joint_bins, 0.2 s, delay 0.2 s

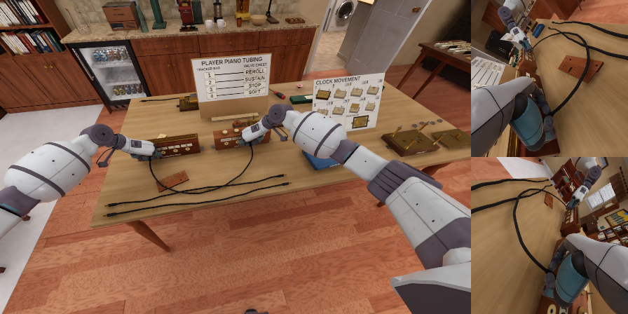R joints 62 39 -54 81 81 -57 -73, 780 -174 842, 35 -3 -94, -1 100 -4, 0, tips 26 44 133, 27 71 136, 9 56 79. L joints 56 50 -49 82 88 -56 -77, 750 324 840, 32 8 -94, -12 99 4, 0, tips 25 -44 133, 27 -70 136, 9 -56 79. Torso joints 531. Base. Head -8 50. Camera 151 -11 1502, 64 -9 -77, -14 -99 0

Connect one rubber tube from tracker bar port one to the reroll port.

127 128 129 127 131 129 125 0 128 128 128 128 128 128 128 128 128 127 128 128 129 128 130 126 1 128 128 129 128 128 128 128 128 128 128 128 128 128 128 128
